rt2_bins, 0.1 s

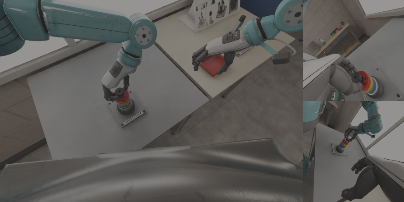R 404 -229 1005, 0 0 -100, 36 93 0, 62, tips 15 8 124, 22 85 125, 4 85 125. L 373 86 954, 0 0 -100, 58 -81 0, 31, tips 15 -23 124, 22 -69 125, 4 -69 125. Base. Camera 125 -6 1358, 44 -4 -90, -9 -100 0

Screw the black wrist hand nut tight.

0 128 128 128 128 128 128 89 128 128 128 128 128 128 128 128 128 128 128 128 128 128 166 176 128 128 128 128 128 128 128 128 128 128 128 128
